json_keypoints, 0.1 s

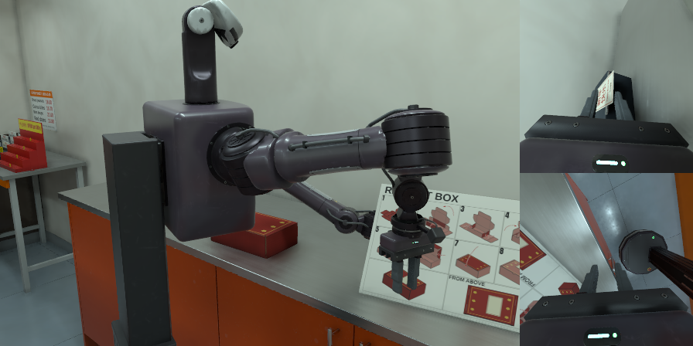R 401 -279 128, 0 0 -100, -100 -1 0, 30. L 767 -12 85, 93 -28 -21, -28 -20 -94, 30. Base. Camera -292 -1026 620, 42 88 -24, 90 -43 -2
{"right": {"points": [401.1, -278.8, 248.2, 425.9, -278.3, 128.2, 376.0, -278.7, 128.3]}, "left": {"points": [654.4, 22.0, 110.7, 759.7, -16.8, 61.6, 773.4, -7.0, 108.3]}, "base": [0.0, 0.0, 0.000]}

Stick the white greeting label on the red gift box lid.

{"right": {"points": [401.0, -278.6, 248.2, 425.9, -278.3, 128.2, 375.9, -278.7, 128.3]}, "left": {"points": [654.6, 22.0, 110.5, 764.0, -14.0, 75.4, 769.5, -10.0, 94.3]}}
